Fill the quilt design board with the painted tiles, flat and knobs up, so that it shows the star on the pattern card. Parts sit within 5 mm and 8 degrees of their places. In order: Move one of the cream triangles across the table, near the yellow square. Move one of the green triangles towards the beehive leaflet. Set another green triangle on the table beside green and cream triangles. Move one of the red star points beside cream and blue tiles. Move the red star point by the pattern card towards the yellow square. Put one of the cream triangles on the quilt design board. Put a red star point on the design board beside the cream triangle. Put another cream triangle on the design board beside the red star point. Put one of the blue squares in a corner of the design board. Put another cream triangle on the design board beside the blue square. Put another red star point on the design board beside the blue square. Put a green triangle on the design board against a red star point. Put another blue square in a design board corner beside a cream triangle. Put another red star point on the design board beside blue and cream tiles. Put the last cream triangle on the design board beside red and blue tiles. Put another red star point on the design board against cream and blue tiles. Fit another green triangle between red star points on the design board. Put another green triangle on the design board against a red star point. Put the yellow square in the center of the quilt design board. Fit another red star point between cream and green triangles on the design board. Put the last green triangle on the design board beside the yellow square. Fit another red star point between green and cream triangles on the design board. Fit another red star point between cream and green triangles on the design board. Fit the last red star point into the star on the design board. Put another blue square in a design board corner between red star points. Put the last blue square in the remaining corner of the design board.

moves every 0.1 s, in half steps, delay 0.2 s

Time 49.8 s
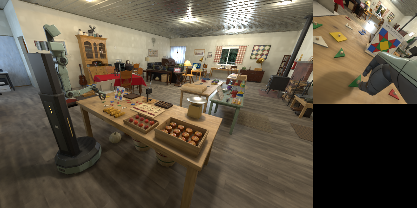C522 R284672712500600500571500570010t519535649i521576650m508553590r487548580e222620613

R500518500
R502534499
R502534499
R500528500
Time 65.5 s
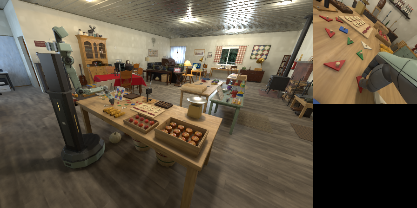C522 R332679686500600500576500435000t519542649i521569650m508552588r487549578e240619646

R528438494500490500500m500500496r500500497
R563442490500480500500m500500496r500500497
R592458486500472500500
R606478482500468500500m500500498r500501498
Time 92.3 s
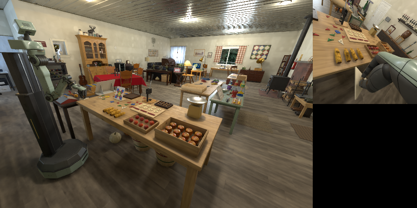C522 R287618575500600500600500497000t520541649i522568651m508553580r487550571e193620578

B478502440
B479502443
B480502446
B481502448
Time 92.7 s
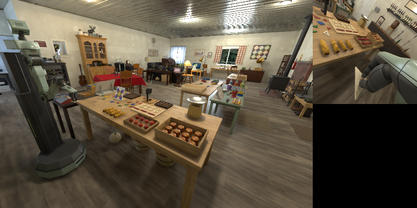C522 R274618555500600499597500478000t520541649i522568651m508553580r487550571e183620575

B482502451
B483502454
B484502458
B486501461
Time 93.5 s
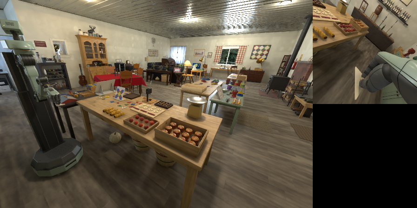C522 R249618530500600499587499452000t520541649i522568651m508553580r487550571e167620575

B492501477
B494501481
B495501485
R501500502 B497501489
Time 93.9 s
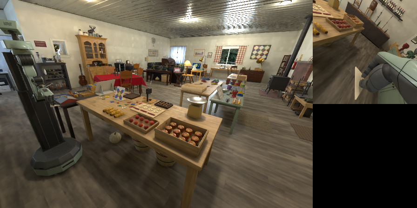C522 R241618525500600499584499445000t520541649i522568651m508553580r487550571e163620576

B498501492
hold
hold
Rt500506498i500496498 B500500500
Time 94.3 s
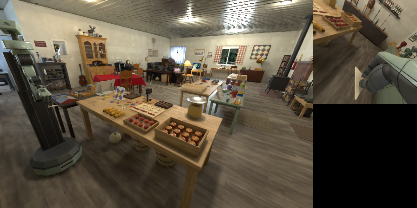C522 R238618523500600499582499443000t520541649i522568651m508553580r487550571e162620576

B500500496
B500500488
B500500482
B500500486
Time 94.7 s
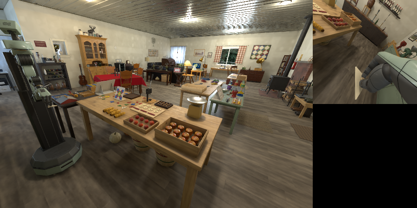C522 R238618523500600499582500442000t519542649i522569650m508553580r487550571e162620576

B501500494
B504500499
B508500500
B513500499
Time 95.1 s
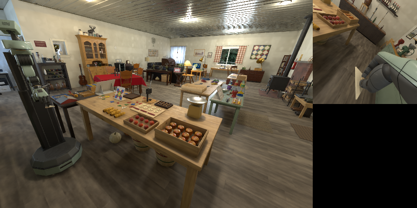C522 R236618520500600499580499440000t519542648i522569650m508553580r487550571e162620575

B517500497
B521500495
B525500495
B529500495
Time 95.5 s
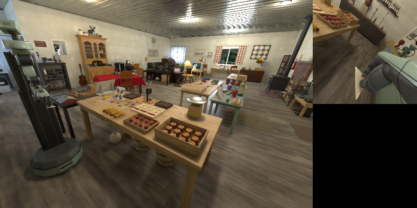C522 R241618517500600499580499440000t519542648i522569650m508553580r487550571e168620571

B532499493
B536499493
B540499495
B543499496
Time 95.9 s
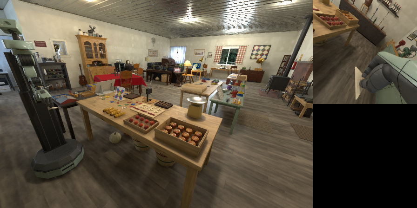C522 R252618509500600499580499440000t519542648i522569650m508553580r487550571e179620562

B546499496
B550499497
B553499497
B555499498
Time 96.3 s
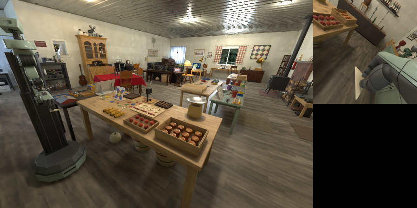C522 R267618497500600499580499440000t519542648i522569650m508553580r487550571e195620550

B557499499
B559499500
B561499500
B563499501
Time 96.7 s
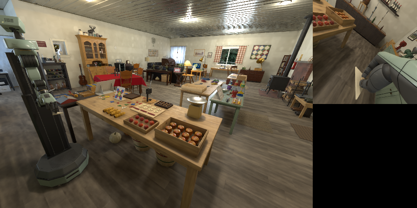C522 R286618481500600499580499439000t519542648i522569650m508553580r487550571e215620535

B565499501
B565499502
B566499502
B567499502
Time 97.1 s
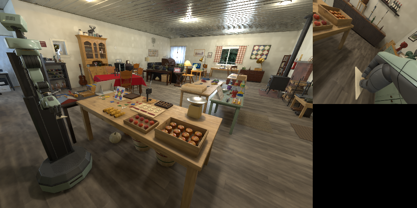C522 R308618464500600499579499439000t519542648i522569650m508553580r487550571e237620518

B567500502
B567500502
B567500500
B566499500
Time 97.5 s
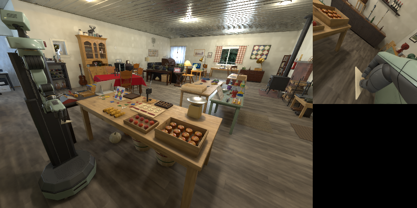C522 R332618447500600499580500440000t519542648i522569650m508553580r487550571e261620500

B565500500
B565500502
B563500500
B561500499
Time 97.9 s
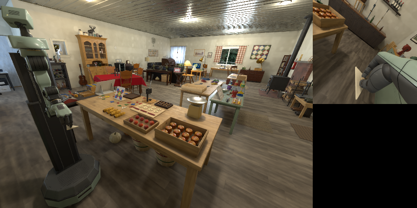C522 R355618429500600499580500439000t519542648i522569650m508553580r487550571e284620482

B559500500
B557500500
B555500500
B553500500
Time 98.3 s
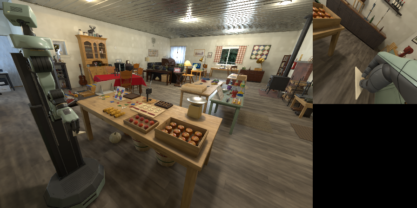C522 R376618412500600499580500439000t519542648i522569650m508553580r487550571e305620466

B550500500
B547500500
B543500500
B540500500
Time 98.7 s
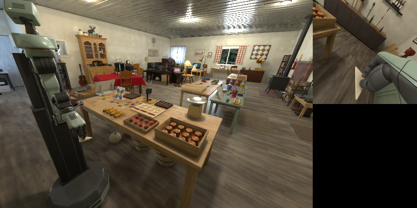C522 R394618398500600499579500439000t519542648i522569650m508553580r487550571e322620453

B537500500
B533500500
B529500500
B525500500
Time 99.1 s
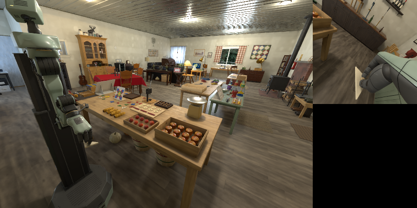C522 R408618388500600499579500439000t519542648i522569650m508553580r487550571e335620443

B521500500
B517500499
B513500499
B508500499
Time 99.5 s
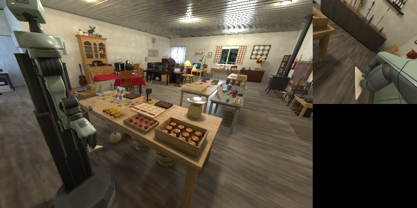C522 R416618382500600499580500439000t519542648i522569650m508553580r487550571e343620437

B504500500
B502500500
B504500499
B508500499
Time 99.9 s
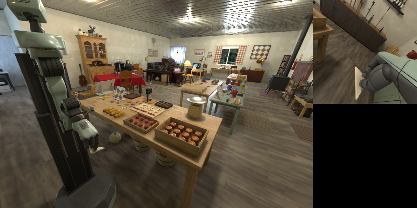C522 R419618380500600499580500439000t519542648i522569650m508553580r487550571e345620436

B513500500
B517500500
B522500500
B526500500
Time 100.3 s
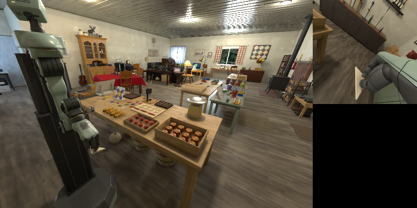C522 R422618377500600499579499439000t519542648i522569650m508553580r487550571e349620432

B529500501
B533500501
B537500500
B540500500
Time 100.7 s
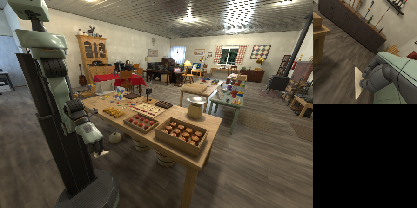C522 R431618370500600499579499439000t519542648i522569650m508553580r487550571e359620425

B543500500
B547500500
B550500500
B553500500
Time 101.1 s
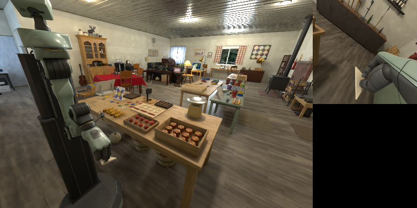C522 R446618359500600499579499439000t519542648i522569650m508553580r487550571e374620413

B555500500
B558500500
B559500500
B561500500
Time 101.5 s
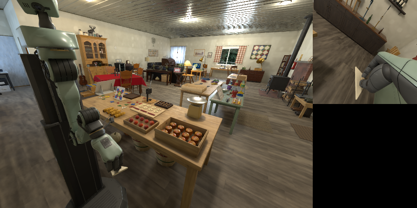C522 R465618345500600499579499439000t519542648i522569650m508553580r487550571e393620398

B563500500
B565500500
B566500500
B566500500
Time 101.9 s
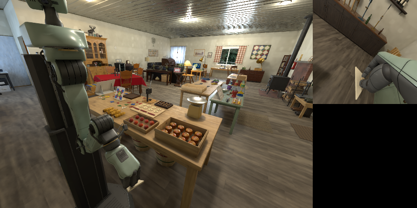C522 R486618328500600499579499439000t519542648i522569650m508553580r487550571e415620382

B566500500
B567500500
Rt502505499 B567500500
B567500500
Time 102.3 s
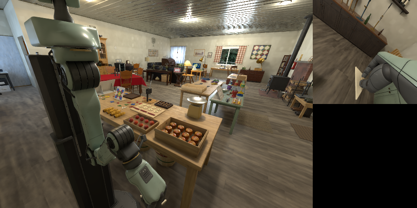C522 R509618310500600499579500439000t519542648i522569650m508553580r487550571e439620364

B566500500
B565500500
B564500499
B562500499
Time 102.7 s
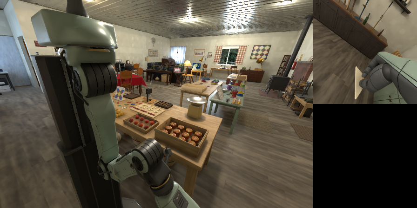C522 R533618292500600499579500439000t520542649i522569650m508553580r487550571e462620346

B561500500
B559500500
B557500500
B554500500
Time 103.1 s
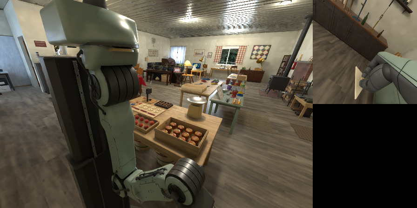C522 R554618275500600499579500439000t520542649i522569650m508553580r487550571e483620330

B552500500
B549500500
B546500500
B542500500
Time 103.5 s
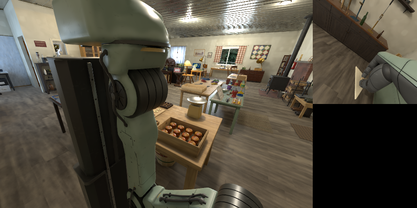C522 R573618261500600499579500439000t520542649i522569650m508553580r487550571e501620315

B539500500
B536500500
B532500500
B528500500
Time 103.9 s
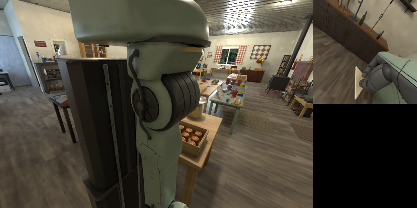C522 R588618250500600499579500439000t520542649i522569650m508553580r487550571e515620305

B524500500
B520500500
B515500500
B511500500
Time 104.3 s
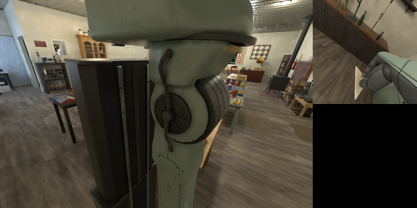C522 R597618243500600499579500439000t520542649i522569650m508553580r487550571e524620298

B507500500
B504500500
B503500502
Rt500505499 B505500506
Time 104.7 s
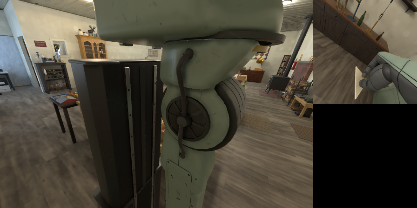C522 R601618240500600499579500439000t520542649i522569650m508553580r487550571e527620296

B509500511
B514500516
B518500521
B522500526
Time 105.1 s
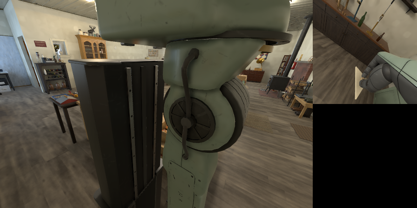C522 R604617241500600499581499441000t519542649i522569650m508553580r487550571e530620294

B526500531
R501500502 B530501535
B533501540
B537501542
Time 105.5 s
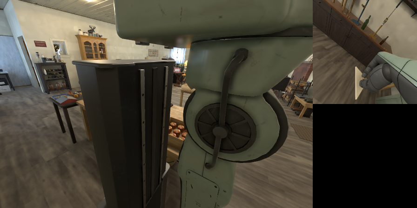C522 R618618242500600499585499448000t519542649i522569650m508553580r487550571e541620290

B540501546
B543502551
R503500501 B546502555
B549502556
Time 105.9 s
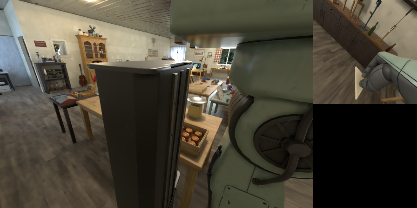C522 R640618248500600499591499460000t519542649i522569650m508553580r487550571e557620285

B551503559
B553503562
B556503564
B558504566
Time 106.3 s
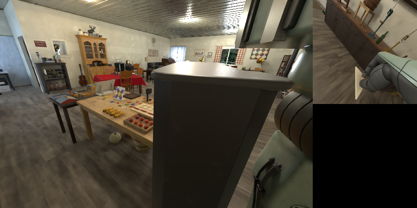C522 R667618261500600499597499477000t519542649i522569650m508553580r487550571e580620282

B559504568
B559504567
B560504568
B561504570
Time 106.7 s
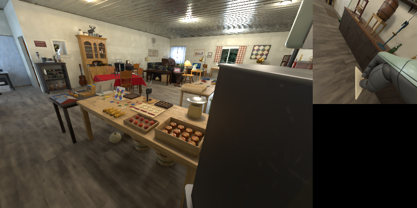C522 R696618280500600499600500497000t519542649i522569650m508553580r487550571e606620283

B561504570
B561504570
B561504569
B561504568
